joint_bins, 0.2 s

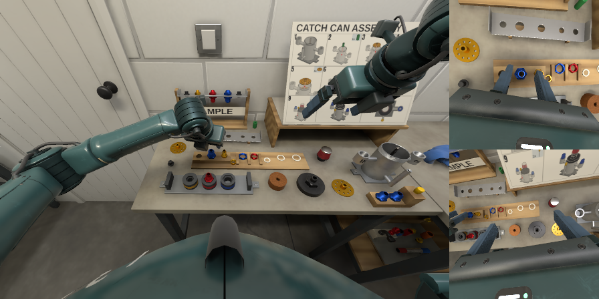R joints 104 66 -79 126 -96 88 54, 441 -249 260, 49 5 -87, 9 -100 0, 110. L joints 64 26 -69 107 -136 89 58, 510 45 91, 49 -12 -86, -23 -97 0, 43. Torso joints 403. Base. Head 0 46. Camera 110 0 472, 70 0 -72, 0 -100 0

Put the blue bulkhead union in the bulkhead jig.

128 128 128 128 128 128 128 255 128 126 128 124 130 130 129 100 128 128 128 128 128 128
